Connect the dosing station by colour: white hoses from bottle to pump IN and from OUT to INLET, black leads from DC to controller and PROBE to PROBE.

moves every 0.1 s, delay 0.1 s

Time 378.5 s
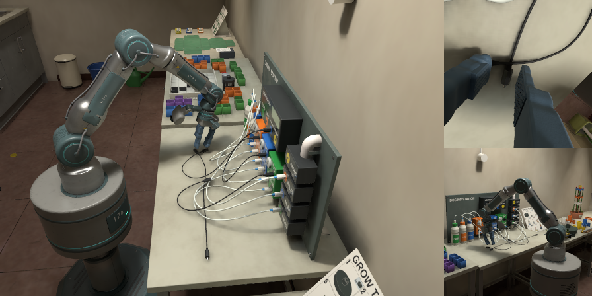C534 R476704549474595485417470454034e427583522

R498506500500500500484
R496514499
R496515498
R496511498
R496510498
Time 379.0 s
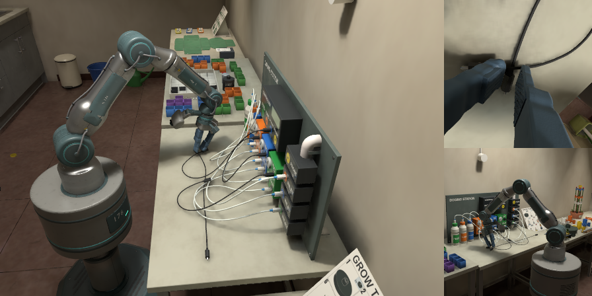C534 R475709549474595485417470454018e429585523

R497509498
R500507500
R504507502
R507506504
R508506506
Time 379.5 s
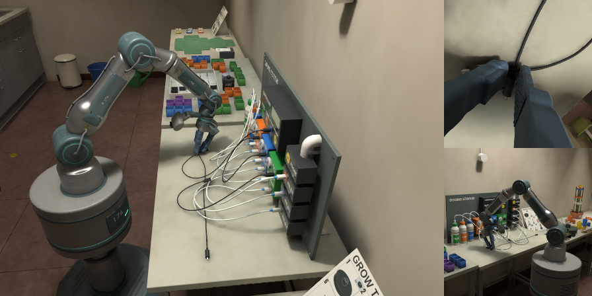C534 R476711550475596486416471453015e430586524

R499507507
R491506511
R486507512
R487507510
R489509506
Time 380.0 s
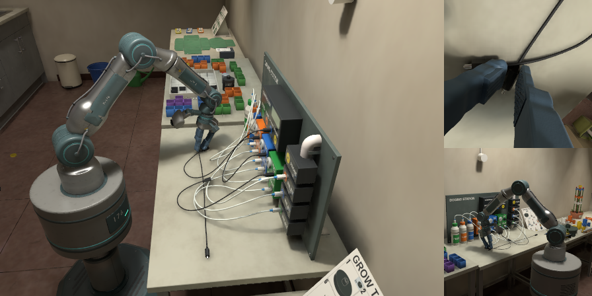C534 R475711555475596486416472454016e430587526

R494511499500500502500
R497512494
R500512489
R503512484
R504512480
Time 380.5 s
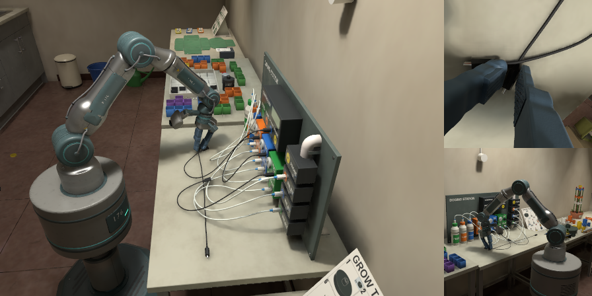C534 R476711555477596487416474453016e429586526

R500512485
hold
hold
hold
R492512496497501504500
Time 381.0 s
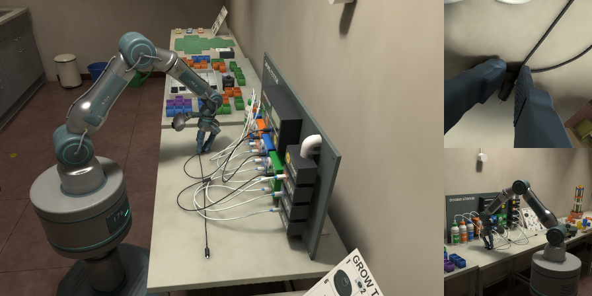C534 R478711551477597488416474453017e430586524

R491512497498506505500
R489513499500511506500
R488513500501514506500
R488514500501513506500
R489514499500508506500
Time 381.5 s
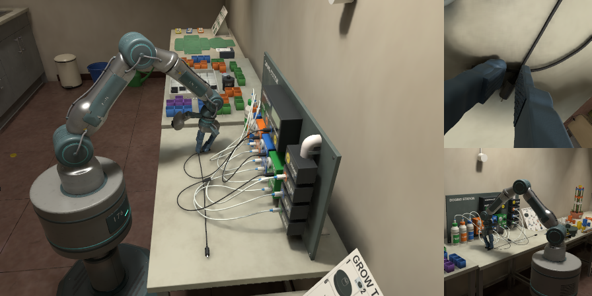C534 R478711552475597496409475466017e431586522

R490514498498503505483
hold
hold
hold
R495504499
